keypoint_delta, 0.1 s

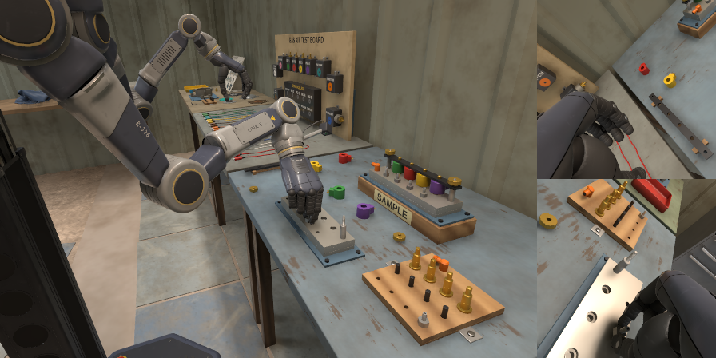R 71 378 629, 0 100 0, 33 0 -95, 3, tips 15 34 124, 16 58 125, 7 45 62, -10 43 56, -22 42 51. L -116 174 1054, 0 100 0, -99 0 -15, 39, tips 15 -20 124, 21 -75 125, 4 -74 125, -12 -75 122, -27 -77 109. Base. Camera 425, -2 41 91, 100 5 0

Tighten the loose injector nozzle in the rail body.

R501500500501500496498500504t499500500i500499500m500499501r500500500l500500500 L500500501t500500500i500500500m500500500l500500500 B500500500
